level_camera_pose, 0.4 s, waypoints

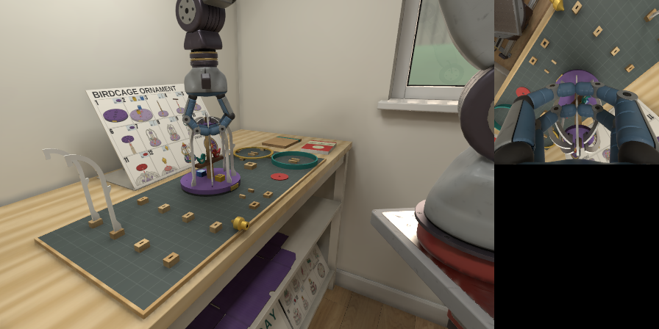R -92 139 623, 0 100 0, -98 0 -18, 0, tips 18 -8 130, 18 5 130, -18 8 130, -18 -8 130. Base. Camera 1105, -1 33 95, 100 2 0
R477535406500600500402500482000t500500500i500500500m500500500r500500500 B500500500

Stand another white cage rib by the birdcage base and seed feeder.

R477536406500600500402500481000t500501499i500498499m500497498r500503498
